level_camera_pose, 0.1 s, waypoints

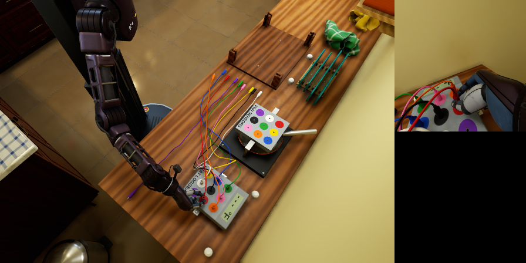R 6 845 167, 76 62 21, 23 4 -97, 2, tips 13 29 104, 13 50 106, 5 37 55, -8 35 49, -18 34 44. Base. Camera 942, -1 89 46, 100 2 0
R501711292576562521523504403002t500500500i500500500m500500500r500500500l500500500 B500500500

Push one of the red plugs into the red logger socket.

R501712292575562521523504403000t503524489i504477489m500500499l500501499
